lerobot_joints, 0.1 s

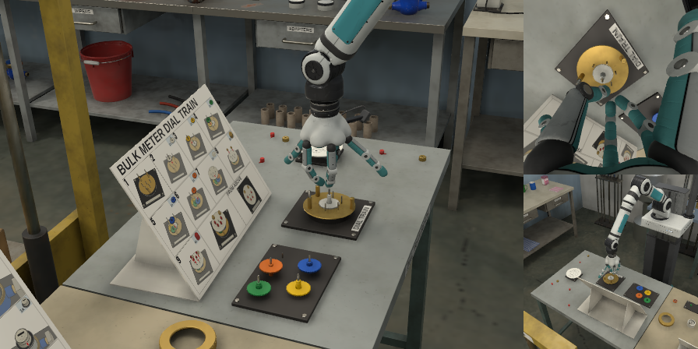R joints 9 46 99 1 37 -97, 587 -84 107, -4 2 -100, 6 100 1, 14, tips 0 -15 147, 112 -36 130, 9 12 147, -9 12 146, -108 -35 134. Torso joints 824. Base. Camera 148 1213 852, 37 -80 -47, -92 -40 -4
{"j1.pos": 9.4, "j2.pos": 45.9, "j3.pos": 99.3, "j4.pos": 0.8, "j5.pos": 37.3, "j6.pos": -96.7, "grip.pos": 9, "thumb_x.pos": 0.0, "thumb_y.pos": -15.0, "thumb_z.pos": 147.0, "index_x.pos": 112.0, "index_y.pos": -36.2, "index_z.pos": 129.8, "middle_x.pos": 8.8, "middle_y.pos": 12.3, "middle_z.pos": 146.7, "ring_x.pos": -9.2, "ring_y.pos": 12.4, "ring_z.pos": 146.5, "little_x.pos": -107.8, "little_y.pos": -35.3, "little_z.pos": 133.7, "t1.pos": 824.0, "forward.pos": 0.0, "left.pos": 0.0, "turn_left.pos": 0.0}

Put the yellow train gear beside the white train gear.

{"j1.pos": 4.9, "j2.pos": 43.6, "j3.pos": 102.1, "j4.pos": 0.9, "j5.pos": 36.5, "j6.pos": -84.5, "grip.pos": 9, "thumb_x.pos": 0.0, "thumb_y.pos": -14.9, "thumb_z.pos": 147.0, "index_x.pos": 112.3, "index_y.pos": -36.4, "index_z.pos": 129.4, "middle_x.pos": 9.6, "middle_y.pos": 12.7, "middle_z.pos": 146.8, "ring_x.pos": -9.4, "ring_y.pos": 11.7, "ring_z.pos": 146.6, "little_x.pos": -110.3, "little_y.pos": -36.3, "little_z.pos": 131.3, "t1.pos": 824.0, "forward.pos": 0.0, "left.pos": 0.0, "turn_left.pos": 0.0}
